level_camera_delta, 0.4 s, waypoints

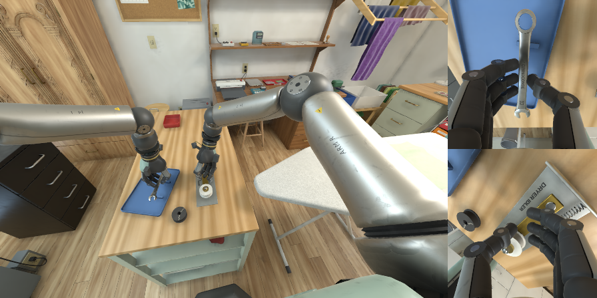R -94 549 432, -22 93 -30, 56 37 74, 13, tips 0 -16 145, 23 15 147, 0 14 146, -23 15 147. L -276 533 395, -9 100 2, 99 10 -9, 9, tips 0 15 145, 23 -13 146, 0 -12 147, -23 -12 147. Base. Head -11 42. Camera 606, 0 67 75, 100 0 0

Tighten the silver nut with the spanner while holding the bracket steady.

R500526500500500500501t500500500i500500500m500500500r500501500 L536485478502438497491t500492497i500503499m500504498r500504498 B500500500
